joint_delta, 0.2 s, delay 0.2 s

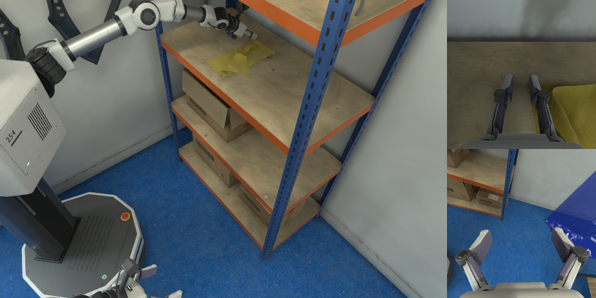R joints 138 43 112 86 -26 -1, 599 -321 933, 63 57 -52, 76 -57 30, 96. L joints 112 40 39 139 17 31, 733 773 969, 59 53 -60, 67 -74 0, 26. Torso joints 602. Camera 761 -546 1763, -7 63 -78, 99 12 1

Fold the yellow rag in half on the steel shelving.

R501502501499501499500 L540494515492531493497
